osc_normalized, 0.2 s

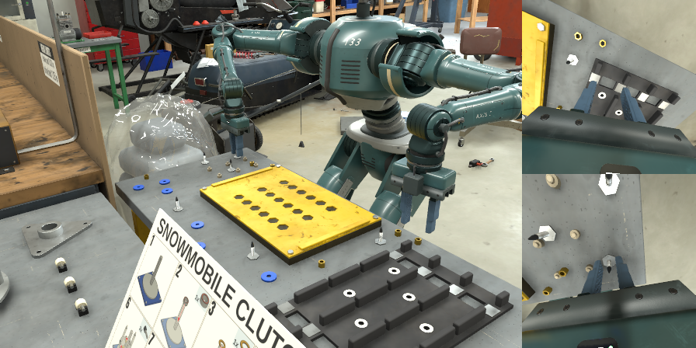R 346 -234 22, 0 1 -100, 0 -100 -1, 24. L 348 513 94, 1 -1 -100, -18 98 -1, 44. Base. Camera 1050 1072 585, -47 -78 -40, -84 54 -5

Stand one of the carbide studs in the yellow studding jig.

[0.002, 0.000, -0.010, 0.000, 0.000, 0.000, 0.56, 0.000, 0.000, 0.000, 0.000, 0.000, 0.000, 0.20, 0.000, 0.000, 0.000]
